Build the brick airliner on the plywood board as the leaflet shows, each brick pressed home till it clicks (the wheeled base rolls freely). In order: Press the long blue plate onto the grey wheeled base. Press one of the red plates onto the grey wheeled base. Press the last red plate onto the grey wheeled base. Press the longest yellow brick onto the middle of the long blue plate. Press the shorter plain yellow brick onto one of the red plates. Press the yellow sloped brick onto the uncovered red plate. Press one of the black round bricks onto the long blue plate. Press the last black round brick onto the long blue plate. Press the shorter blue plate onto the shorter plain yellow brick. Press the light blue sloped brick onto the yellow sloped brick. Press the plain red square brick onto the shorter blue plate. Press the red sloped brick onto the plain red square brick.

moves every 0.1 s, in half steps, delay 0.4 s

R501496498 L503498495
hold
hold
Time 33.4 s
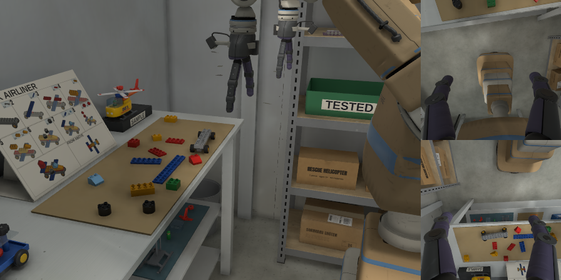C522 R558560550500600500461500408126t500426646i500574647e614487550 L518562469500600500539500592126t500575646i500426647e545493418

R501498496
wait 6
R503492497e493502504 L501494498
R503480497e489500513 L501482498e504480501
R503466497e487486514 L503466495e507460496
R501452496e491468505 L503452495e509450495
R501442496e492454494 L501442496e514446498
R501442496e493452491 L501442496e513448501
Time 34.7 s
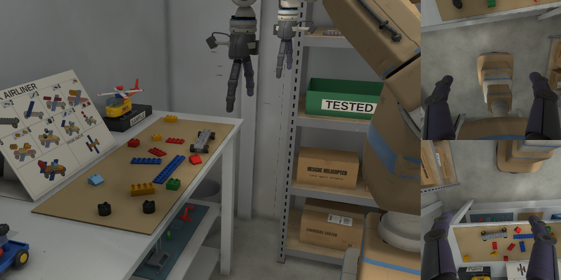C522 R558560550500600500461500408126t500426646i500574647e614487551 L518561469500600500539500592126t500575646i500426647e546492418

R501448498e494454493 L503448495e509454502
R501454498e495458497 L501454498e504456501
R501456498e496460499 L501458498e502458501
R501456498e496458499 L501458496e502458499
R501454496e495458497 L503456495e502456499
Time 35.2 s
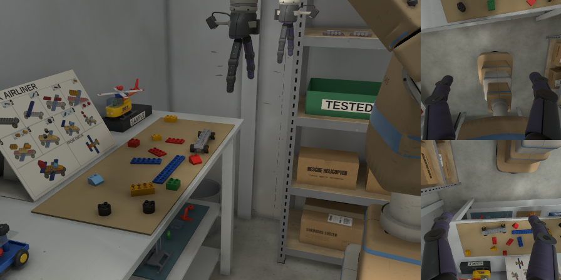C522 R558548550500600500461500408126t500426646i500574647e613478552 L518549469500600500539500592126t500575646i500426647e549479417

R503462495e496462501 L503462497e500458500
R503474495e495470505 L501474498e498464499
R501488498
L501496496
hold
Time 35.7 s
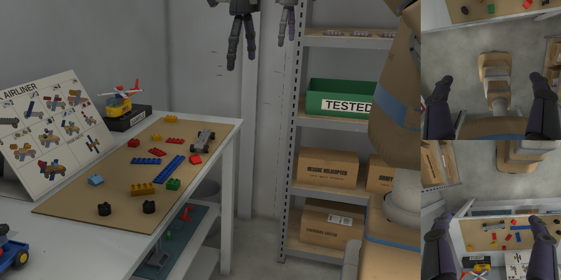C522 R558536550500600500461500408126t500426646i500574647e612466551 L518538469500600500539500592126t500575646i500426647e550466416

hold
hold
B500500501
B502497507
B506493518
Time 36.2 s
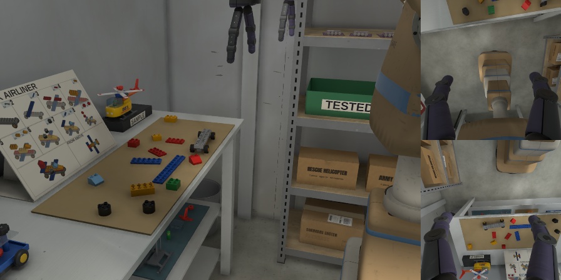C522 R558534550500600500461500408126t500426646i500574647e612462552 L518535469500600500539500592126t500575646i500426647e550461416

B510488530
B513485540
B517481550
B520478558
B523475567
B525473572
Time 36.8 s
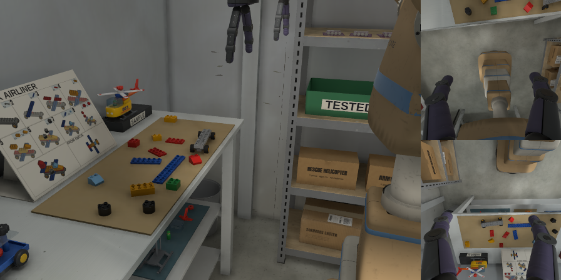C522 R552533550500600500465500406126t500426646i500574647e606462555 L516535467500600500535500594126t500575646i500426647e550461416

B527471578
B528470581
B528470582
B528470581
B528471580
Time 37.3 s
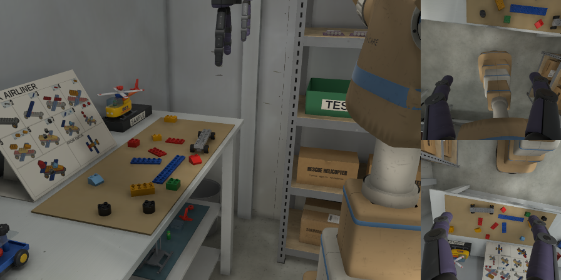C522 R523533548500600500487500401126t500426646i500574647e575462565 L506535460500600500513500599126t500575646i500426647e551461417

B526472575
B524474570
B522476565
B519479556
B516482547
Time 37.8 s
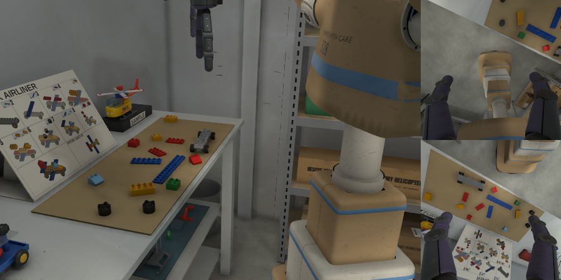C522 R486533536500600500517500401126t500426646i500574647e531462566 L496535446500600500483500599126t500575646i500426647e552461418

B512486536
B508491525
B504495513
hold
hold
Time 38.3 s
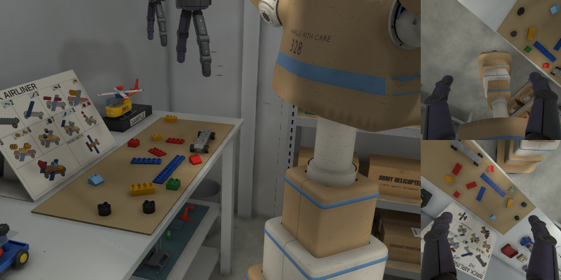C522 R462533520500600500538500407126t500426646i500574647e499462560 L491535434500600500462500593126t500575646i500426647e552461419

hold
hold
hold
hold
hold
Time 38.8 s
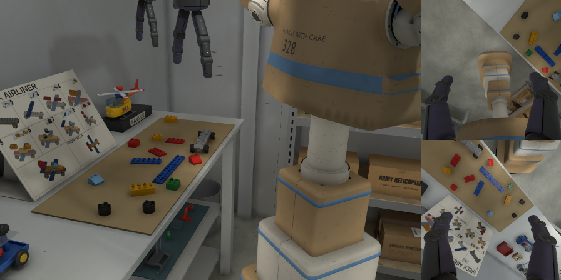C522 R458533515500600500542500409126t500426646i500574647e493462557 L491534432500600500458500591126t500575646i500426647e552461419

hold
R504504499500498500500t500512500i500488500
R506514498500496500500e498502501
R506522500500494500500t500511499i500489499e501500502
R508528500500492500500t500507499i500490499e499502504
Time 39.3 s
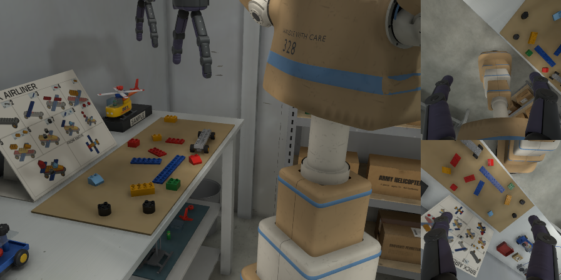C522 R458533516500600500542500409126t500426646i500574647e493462557 L491535432500600500458500591126t500575646i500426647e552461419

R508536500500490500500t500506500i500489500e491510507
R510544499500488500500t500505500i500488500
R511552501500486500500t500506500i500488499
R511560501500484500500t500507500i500488494
R513564501499484502500t500508500i500488489
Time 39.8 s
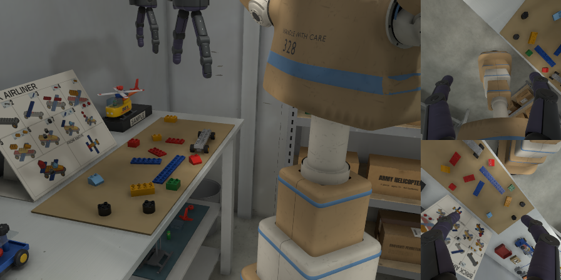C522 R458538516501600500546500411103t500440646i500559647e493463558 L491535432500600500458500591126t500575646i500426647e552461419

R513564501499482502500t500508500i500487486
R513564501500482500500t500508496i500496493
R513566501500482500500t500508493i500496494e471546502
R513566501500480500500t500508490e470550504
R513566503500480500500t500510488e472550504
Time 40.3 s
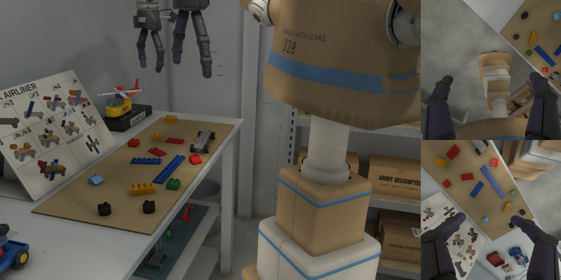C522 R460553516500600500557500418072t500450646i500539641e488469562 L491535432500600500458500591126t500575646i500426647e552461419

R513566503500480500500t500511496i500494498e472554505
R513566501499480502500t500499501i500501500
R513568501499480502500t500499498i500501500
R515564500500480500500t500500495e481548497
R515564502500480500500t500505498i500491497e481556499
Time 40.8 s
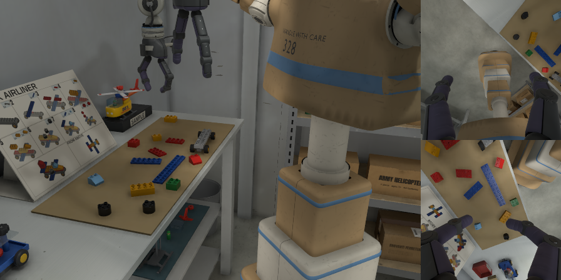C522 R463571517501600501570500429050t500464635i500531631e481480563 L491535432500600500458500591126t500575646i500426647e552461419

R513566503500478500500t500499501i500501500
R513568503501478502500t500500499i500502501
R513566501499478502500e488554495
R515562500498478501500e491554496
R513560501498478501500e493548496
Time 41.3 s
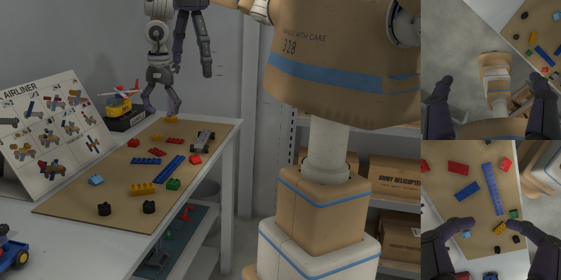C522 R465590517500600500582500443044t500469631i500529630e476493563 L491535432500600500458500591126t500575646i500426647e552461419

R511552501501482502500e494542493
R511544501501484502500e495546497
R511536501500488500500
R509530502500492500500
R506522500500494500500
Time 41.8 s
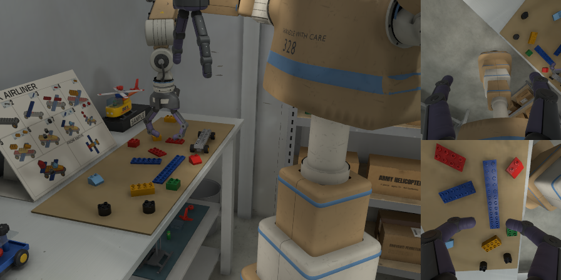C522 R468608518500600500592500461045t500469630i500531631e473506561 L491535432500600500458500591126t500575646i500426647e552461419

R504514499498496501500
hold
hold
hold
hold
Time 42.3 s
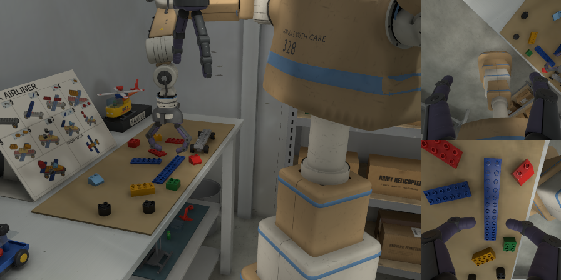C522 R470618518500600501596500471045t500469630i500531631e472515560 L491535432500600500458500591126t500575646i500426647e552461419

hold
R504496499
R506494498
hold
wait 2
R502512499
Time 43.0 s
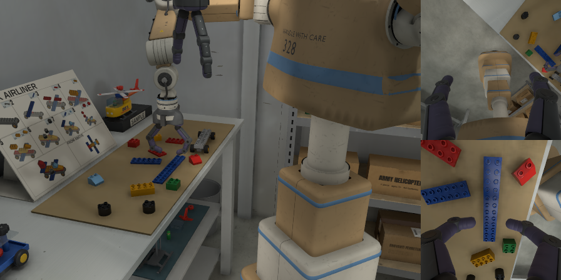C522 R470619518500600500596500471045t500469630i500531631e472515561 L491535432500600500458500591126t500575646i500426647e552461419

R502530499
R502546501
R502554501
R502548501
R502534499501500502500e505538495
R502516499
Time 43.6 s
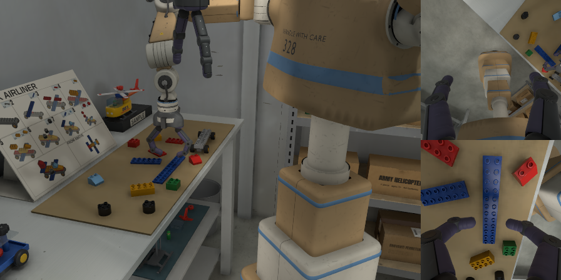C522 R470622518500600500596500471045t500469630i500531631e472517560 L491535432500600500458500591126t500575646i500426647e552461419

hold
R502500501
hold
Rt500507500i500496501
hold
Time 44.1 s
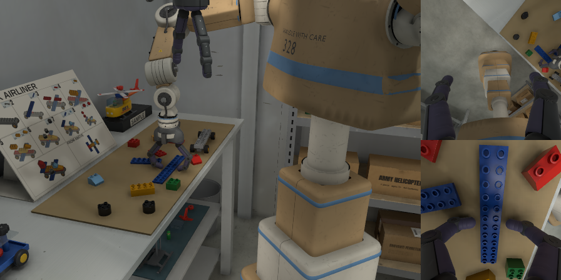C522 R470632518500600500596500471045t500469630i500531630e473526558 L491535432500600500458500591126t500575646i500426647e552461419

hold
Ri500496501
Rt500502501i500496501
Ri500496501
Rt500497501i500496501
Rt500496500i500496500
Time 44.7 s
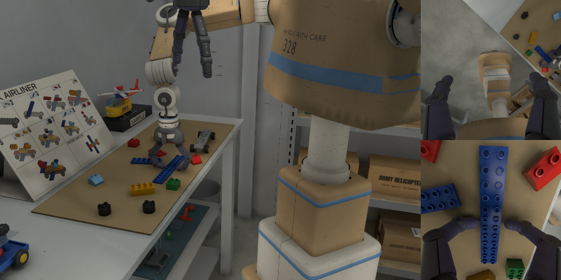C522 R470632518500600500596500471036t500475630i500528630e473526559 L491535432500600500458500591126t500575646i500426647e552461419

Ri500495500
hold
Ri500496501
Rt500499501i500496501
Rt500503500i500499500
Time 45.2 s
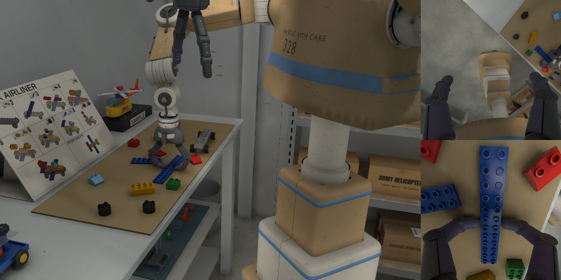C522 R470632518500600500596500471031t500475630i500523630e473526559 L491535432500600500458500591126t500575646i500426647e552461419

Rt500506499i500496498
Rt500508498i500492496
Rt500508498i500490496
R504494499i500489496
R504478499500504500500t500507498
R507460502500510500500
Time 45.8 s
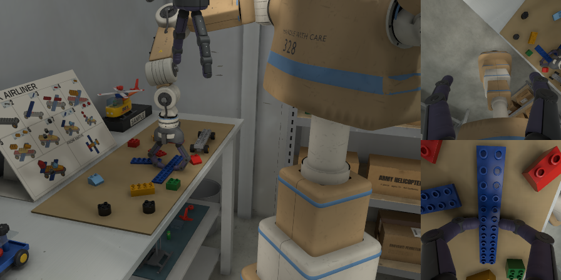C522 R470633518500600500596500471027t500475629i500519629e473526559 L491535432500600500458500591126t500575646i500426647e552461419

R514442519500528500500
R524432543500548500500
R540442570500564500500
R550460592502576499500
R556478605501580498500
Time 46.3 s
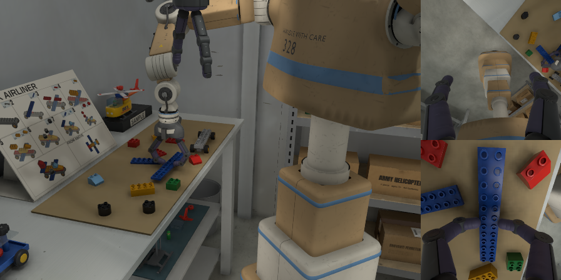C522 R470627519500600500594500466025t500476630i500518630e473524560 L491535432500600500458500591126t500575646i500426647e552461419

R559490610499580498500
R561500610500578500500
R558506604500576500500
R550508592502574499500
R542508576502568499500
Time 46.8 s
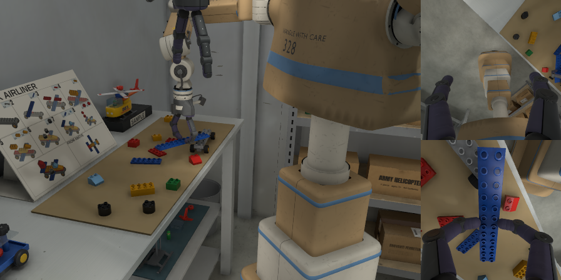C522 R481617541500600500556500417025t500476630i500518630e481518583 L491535432500600500458500591126t500575646i500426647e552461419

R528504548502550499500
R515502525500534500500
R507502509500518500500
R504502501
R504502499
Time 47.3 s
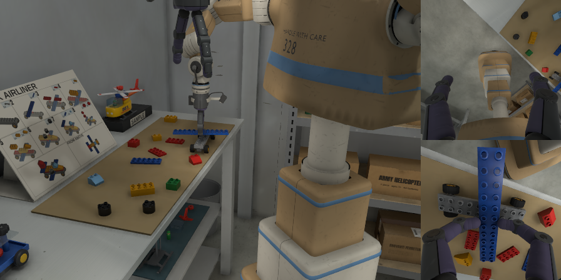C522 R493619565500600500493500400025t500476630i500518630e503518607 L491535432500600500458500591126t500575646i500426647e552461419

hold
R502498499
hold
hold
R501502498502500501500
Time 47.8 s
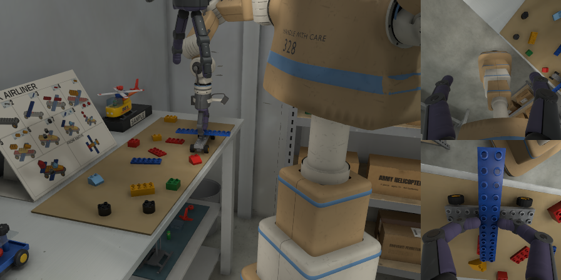C522 R494620567500600500482500402025t500476630i500518630e507518609 L491535432500600500458500591126t500575646i500426647e552461419

R501506496
R503506495
R503504497
R502504499
R502504499
R504504499
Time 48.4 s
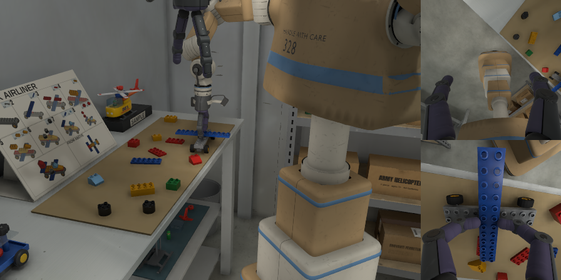C522 R494622567500600501482501402025t500476630i500518630e505518608 L491535432500600500458500591126t500575646i500426647e552461419

hold
hold
R504496499
R504490499
R502486499t500508496i500491496
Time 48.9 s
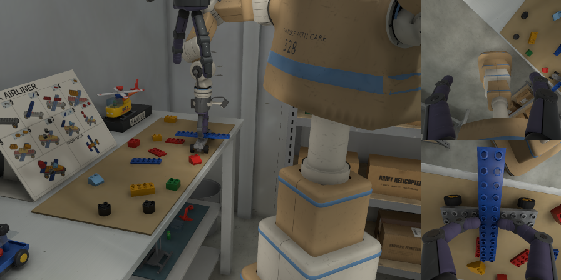C522 R494623567499600501482501402026t500476630i500518630e505519607 L491535431500600500458500591126t500575646i500426647e552461419

R502484499
R502488499
R503490497
R504494499
R502496499502500499500
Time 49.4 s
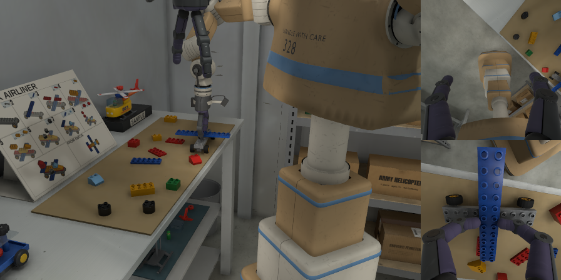C522 R494621567500600501482501402025t500476630i500518630e505519608 L491535432500600500458500591126t500575646i500426647e552461419

hold
hold
R504502499496500501500
R504508501494500502500
R502508501
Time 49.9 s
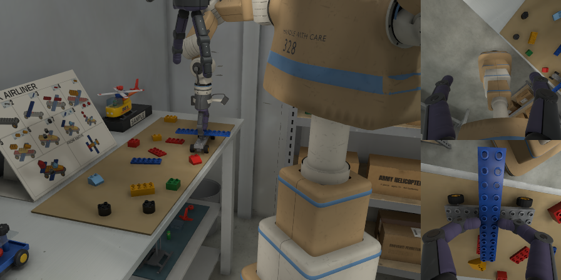C522 R494620567500600502482502402025t500476630i500518630e505518608 L491535432500600500458500591126t500575646i500426647e552461419

R502506499
R501504498
R502504499
R502502499
R502502499
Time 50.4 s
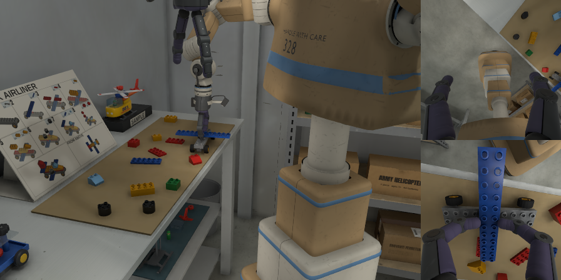C522 R494622567499600499482499402025t500476630i500518630e507518609 L491535432500600500458500591126t500575646i500426647e552461419

hold
hold
R502498499t500505498i500492497
R502496499t500502499i500497499
Rt500499500i500501500
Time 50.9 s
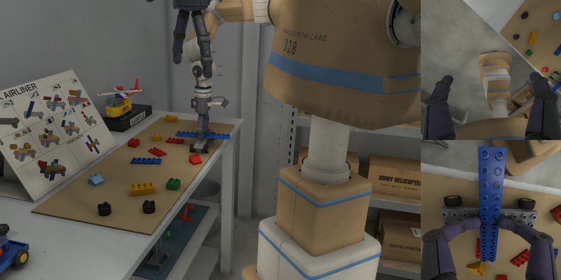C522 R494623567499600500482499402026t500477629i500519630e506519608 L491535432500600500458500591126t500575646i500426647e552461419

R502494499t500497500i500503500
R502490499t500495500i500505500
R504486499t500498500i500506500
R504484499
R502484499
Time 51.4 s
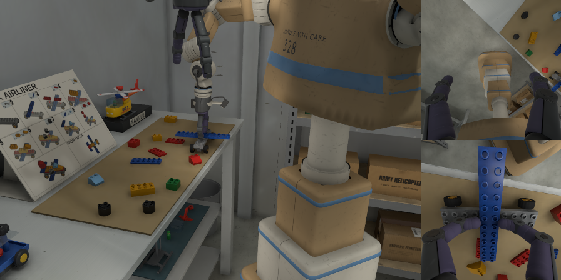C522 R494623567499600500482499402026t500476629i500519630e506519608 L491535432500600500458500591126t500575646i500426647e552461419

Rt500501501
hold
hold
hold
R504496499500512500500t500505500i500495501
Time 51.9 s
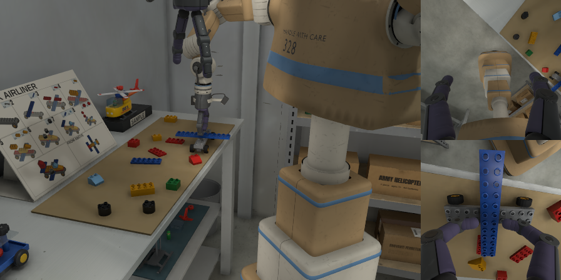C522 R494620567499600499482499402035t500474629i500525630e508518609 L491535432500600500458500591126t500575646i500426647e552461419

R504496499500530500500
R502498499500550500500i500495500
R502498499500566500500t500502500i500495500
R502498499500572500500t500502500i500495500
R502498501500570500500t500503500i500495500
R502498501500558500500t500503500i500495500
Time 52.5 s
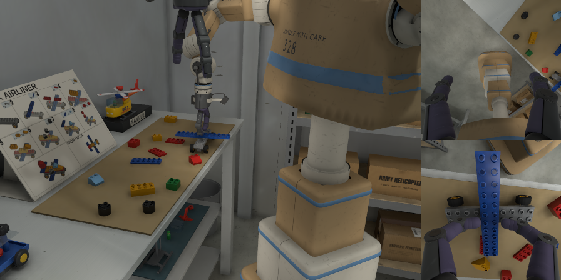C522 R494620567499600499472499404028t500478630i500522631e508518609 L491535432500600500458500591126t500575646i500426647e552461419

R502498499500542500500t500504500i500495500
R502502499500522500500t500504500i500495500
R504506499t500504500i500495500
R504508499t500504500i500495500
R502510499t500503500i500495500
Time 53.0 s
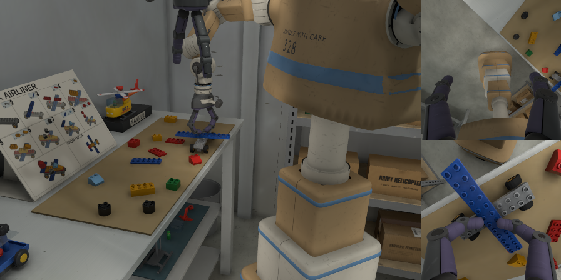C522 R494620568499600500423500436017t500482630i500515631e508518609 L491535432500600500458500591126t500575646i500426647e552461419

R502512501t500503500i500496500
R502512501t500503501i500496501
R502510499t500503502
hold
R500502500t500502503
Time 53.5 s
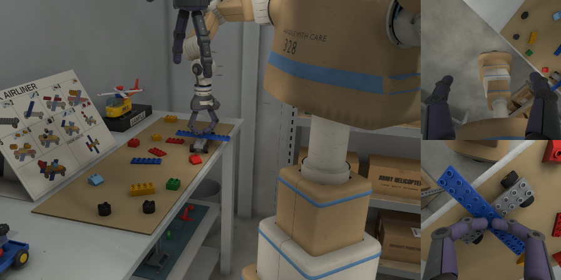C522 R494622567500600500417500444003t500488629i500508630e507518609 L491535431500600500458500591126t500575646i500426647e552461419

R501494502t500502502
R500486500t500503502
R502482499t500504497i500490494
R504484499t500511491i500480485
Rt500516487i500474478
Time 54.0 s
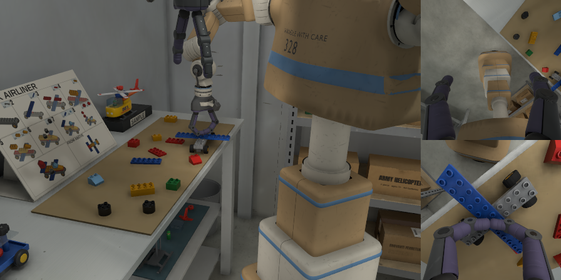C522 R495622567500600500417500444000t500492628i500505630e507519609 L491535432500600500458500591126t500575646i500426647e552461420

hold
hold
R488496503500486500500t500515489i500477480
R474492509500470500500t500506494i500487488
R445490519500454500500t500489501i500510498
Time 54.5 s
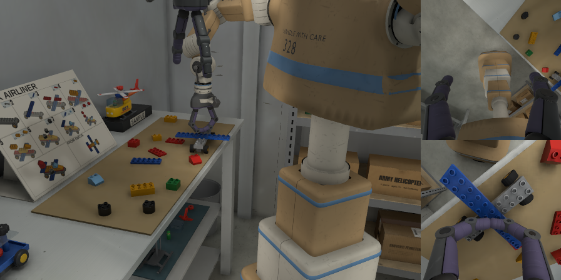C522 R494620568500600500418500443000t500493629i500504630e508518609 L491535432500600500458500591126t500575646i500426647e552461419

R419492529500442500500t500478501i500525501
R405496532500436500500t500478501i500527502
R411502531501438502500t500483501i500521502
R437512521502452501500t500493501
R468518511502468501500e470502481
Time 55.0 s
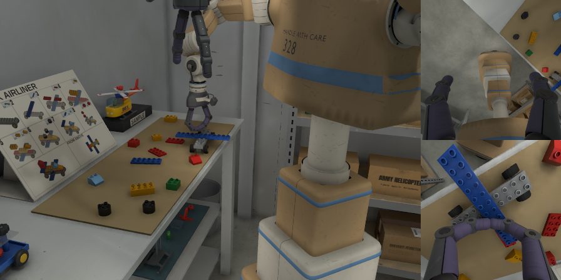C522 R488619570500600500430500428000t500492628i500504628e508517609 L491535432500600500458500591126t500575646i500426647e552461419

R491512505501484502500i500501500
R498500501501494502500
Rt500501500i500499500
hold
R504500499
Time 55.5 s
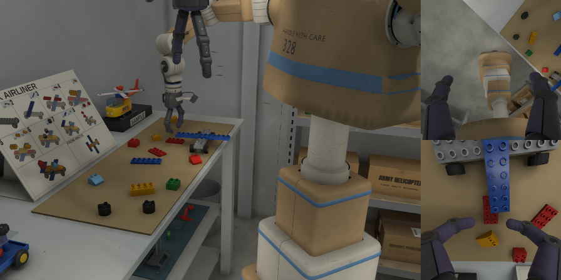C522 R469622576501600500470500405047t500468630i500531631e501518605 L491535432500600500458500591126t500575646i500426647e552461419

R502510499
R502520499
R502532499500498500500
R500540500
R499536498
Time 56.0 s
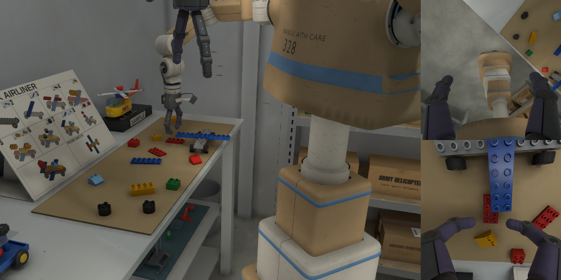C522 R468622576500600500473500404046t500468630i500531631e500518604 L491535432500600500458500591126t500575646i500426647e552461419

R501524498
R504510499
hold
hold
hold
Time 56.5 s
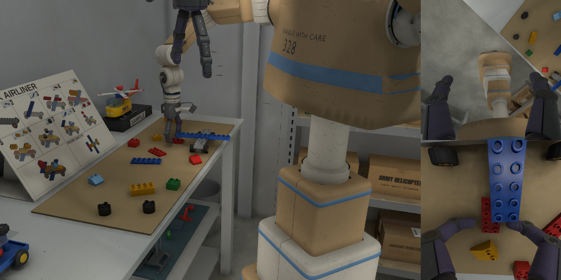C522 R467631577500600500473500404046t500469630i500531631e496521601 L491535432500600500458500591126t500575646i500426647e552461419

Rt500507500i500496501
hold
Ri500496501
Rt500503501i500496501
Ri500496501
Rt500497501i500496501
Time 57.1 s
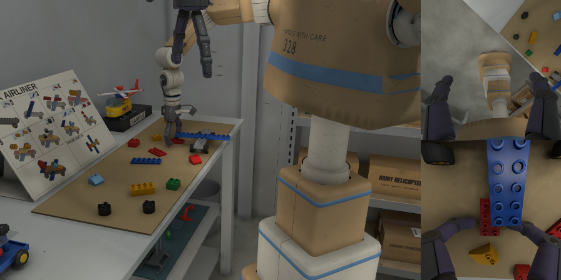C522 R467632576500600500473500404044t500470630i500530630e496522600 L491535432500600500458500591126t500575646i500426647e552461419

Ri500496501
Ri500496501
Ri500496501
Ri500496501
Ri500496501
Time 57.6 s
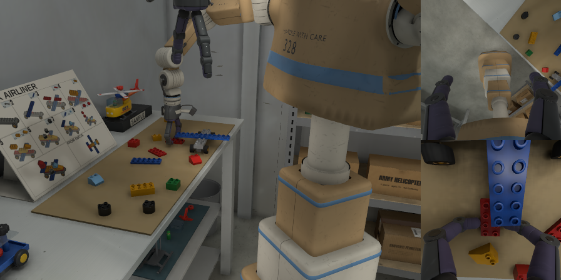C522 R467633576500600500473500404033t500476630i500525630e496522601 L491535432500600500458500591126t500575646i500426647e552461419

Ri500496501
Rt500501500i500500501
Rt500504499i500497498
Rt500507498i500493496
Rt500508498i500490496
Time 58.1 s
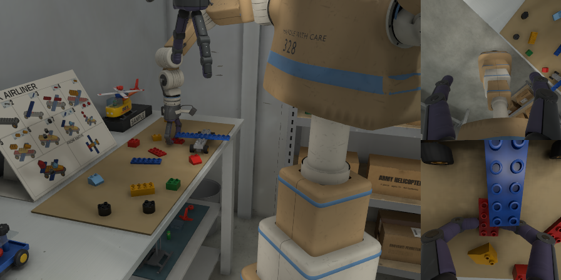C522 R467633576500600500473500404029t500474629i500520630e496522600 L491535432500600500458500591126t500575646i500426647e552461419

R504492505
R503482518i500489497
R504478530t500507498i500488496
R504482536t500508497i500488495
R506474529501502502500
R508454514501506502500
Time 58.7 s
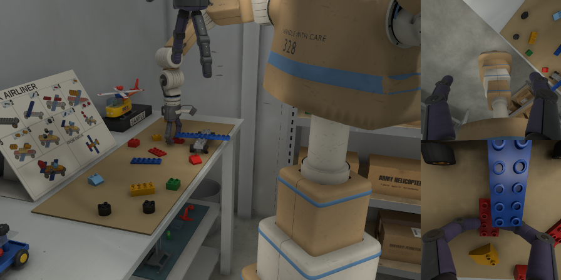C522 R468632577500600500473500404026t500477629i500519629e496522601 L491535432500600500458500591126t500575646i500426647e552461419

R519442501500522500500
R532446495500546500500
R544458494500566500500
R554466493499578498500
R556478493499582498500
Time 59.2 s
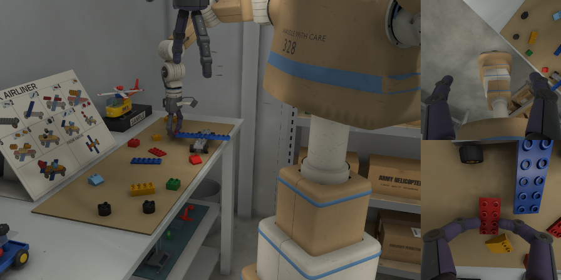C522 R468626584499600500472500404025t500476630i500518630e503519606 L491535432500600500458500591126t500575646i500426647e552461419

R558484492499586498500
R560490492500586500500e537500515
R558496492500582500500e534504511
R554500493500578500500e530504510
R548504493499570498500e521502507
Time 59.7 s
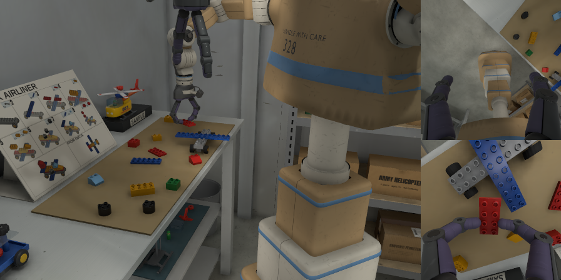C522 R479616583500600500424500435025t500476630i500518630e513516612 L491535432500600500458500591126t500575646i500426647e552461419

R538512494499554498500
R526518497500534500500
R516518498500516500500
R508512498
R504504499
